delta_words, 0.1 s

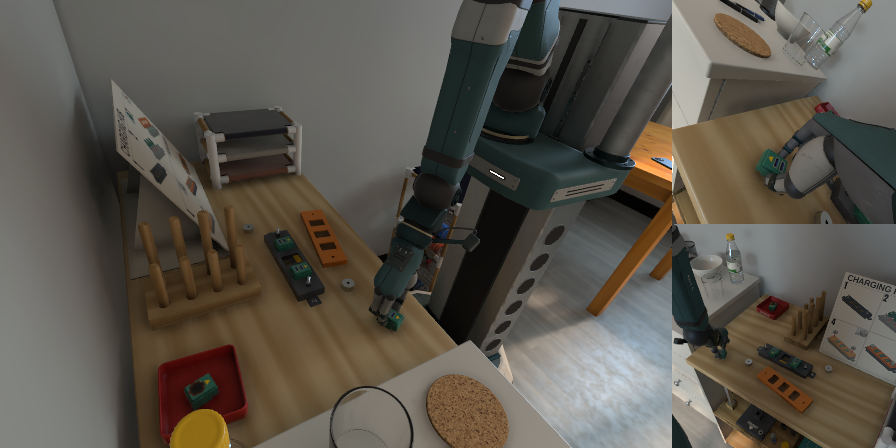R 136 494 421, 2 100 -2, -66 0 -75, 15, tips 15 24 124, 15 64 125, 6 44 73. Camera 1298, 5 58 81, 100 -8 0

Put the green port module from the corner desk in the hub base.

R down 1 away 1 tipaway 2 ccw 5 tipleft 2 close 15t501506499i500495499m500500497
